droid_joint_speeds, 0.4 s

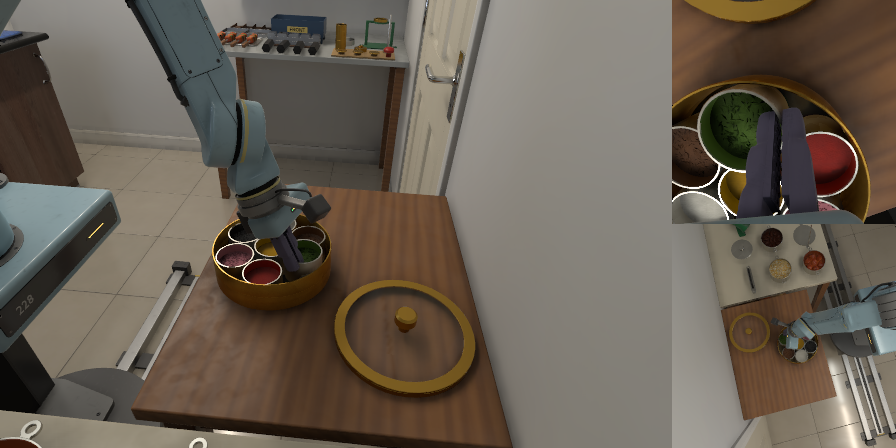R joints -25 37 -25 121 60 6 143, 566 16 70, 39 -14 -91, -31 -95 1, 3. Torso joints 520. Base. Camera 649 -412 450, -4 81 -59, 100 8 4

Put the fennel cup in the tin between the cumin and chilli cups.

[0.15, 0.02, 0.19, 0.00, 0.07, -0.14, -0.02, 1.00, 0.000, 0.000, 0.000, 0.000]
